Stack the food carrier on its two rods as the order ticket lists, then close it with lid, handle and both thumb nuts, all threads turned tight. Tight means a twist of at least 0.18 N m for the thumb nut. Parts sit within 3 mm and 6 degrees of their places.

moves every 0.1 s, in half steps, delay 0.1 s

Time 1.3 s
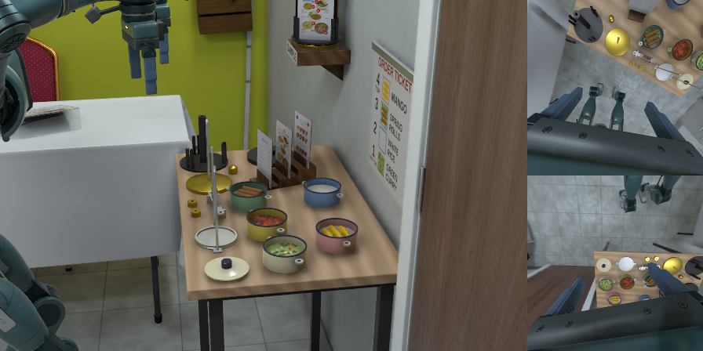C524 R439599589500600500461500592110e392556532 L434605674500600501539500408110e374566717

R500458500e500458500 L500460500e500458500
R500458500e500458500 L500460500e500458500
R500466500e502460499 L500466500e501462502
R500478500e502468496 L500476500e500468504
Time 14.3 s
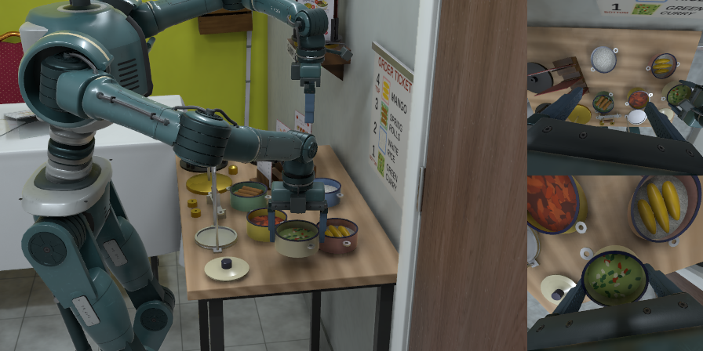C524 R515685586500600499600500496095e471606532 L526636653500600500493500400110e480574712

R462398522500514500500
R458402524500514500500
R457404525501514502500
R452408528501516502500
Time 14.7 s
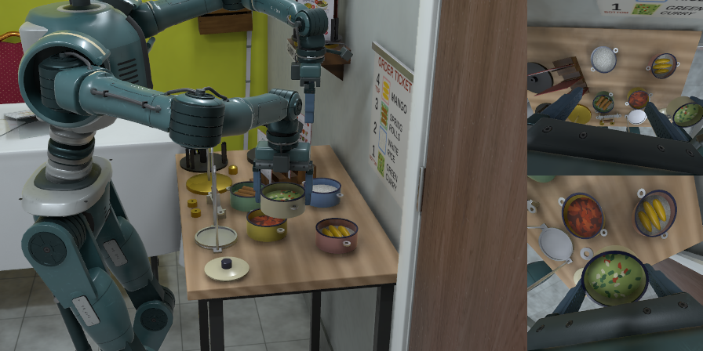C524 R507664591501600499599499486095e470596527 L526636653500600500493500400110e480574712

R445414532498516501500
R436424538498514501500e505454511
R429432545501514502500
R419450548501514502500
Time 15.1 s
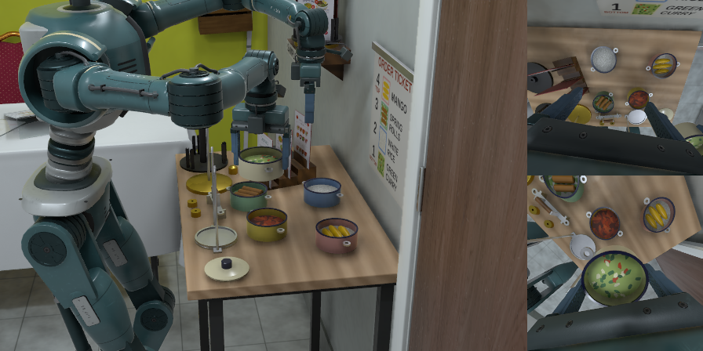C524 R495646598500600499597499475095e470587527 L526637653500600500493500400110e480574712

R413464550500514500500
R411480551498514501500
R419490548498514501500
R441504534501510502500
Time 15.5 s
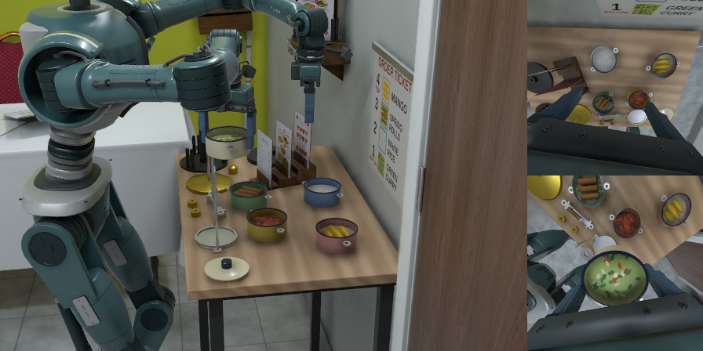C524 R477639609500600499593499465095e473582533 L526636653500600500493500400110e480574712

R463512521501506502500
R484510508501504502500
hold
hold
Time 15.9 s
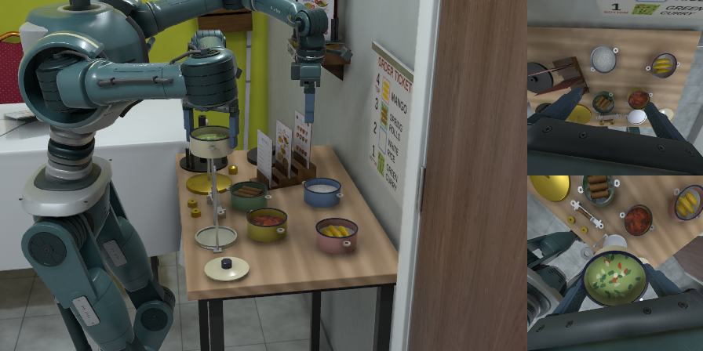C524 R470641613500600499592500460095e475582538 L526636653500600500493500400110e480574712

R501522502
R504542502503500501500
R503548501
R500540500
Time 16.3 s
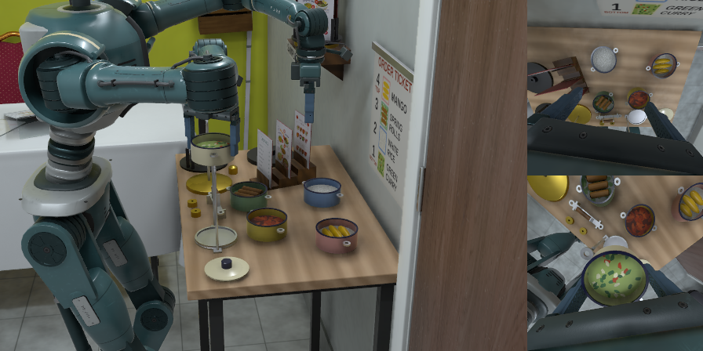C524 R470645613499600500592500460095e475584538 L526636653500600500493500400110e480574712

R498530501
R500520500
hold
R500502500
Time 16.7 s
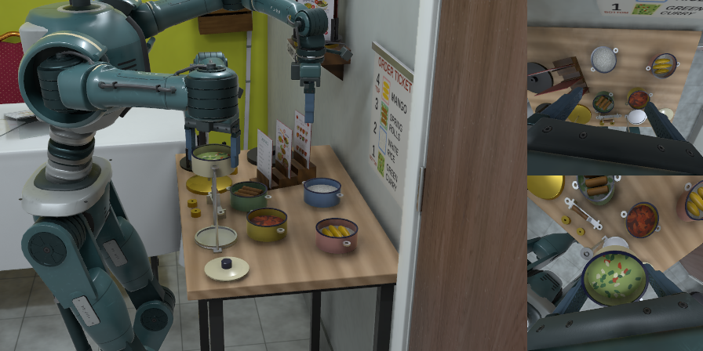C524 R470652613500600500592501461095e476589538 L526636653500600500493500400110e480574712

hold
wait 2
R500524500
R500552500
R500582500e504540507 Le500498500
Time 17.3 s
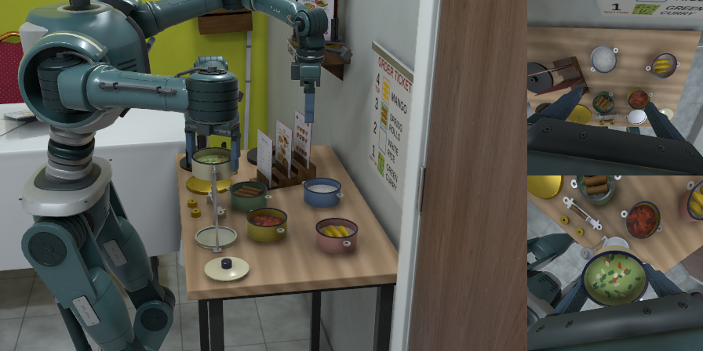C524 R470656613499600500592501461095e476590538 L526636653500600500493500400110e480574712

R500602500e503548508
R500612500
R500610500
R500598500
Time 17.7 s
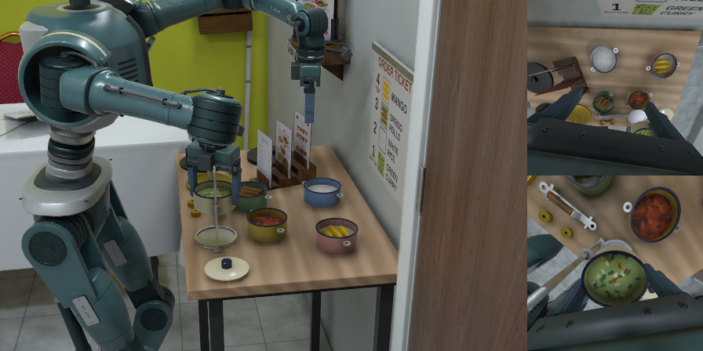C524 R470678613499600500592501461095e476600540 L526636653500600500494500400110e480573712

R500586500
R500560500
R499536498
R500514500
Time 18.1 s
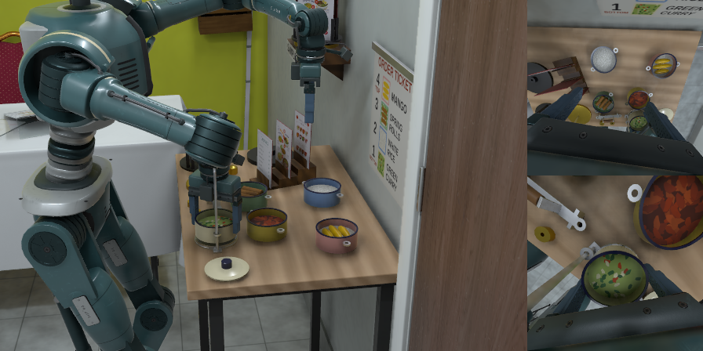C524 R470694613499600500592501461095e475611542 L526636653500600500493500400110e480574712

R500504500
hold
hold
R500502500500500500515
hold
